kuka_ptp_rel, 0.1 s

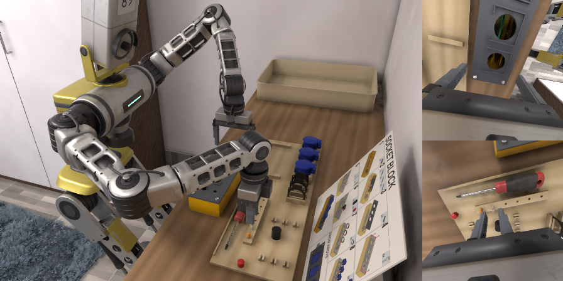R joints 83 31 -77 79 -98 98 -132, 524 -165 71, 0 0 -100, 3 100 0, 24. L joints 132 28 -136 115 -61 57 150, 387 131 88, 0 -1 -100, -100 5 0, 110. Torso joints 319. Base. Camera 675 -836 707, -31 80 -51, 94 34 -4

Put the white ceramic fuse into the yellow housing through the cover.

R: PTP_REL {A1 -0.01, A2 -0.07, A3 0.01, A4 -0.14, A5 -0.01, A6 0.01, A7 -0.07}
L: PTP_REL {A1 -0.05, A2 0.28, A3 -0.12, A4 0.14, A5 -0.23, A6 -0.13, A7 0.16}
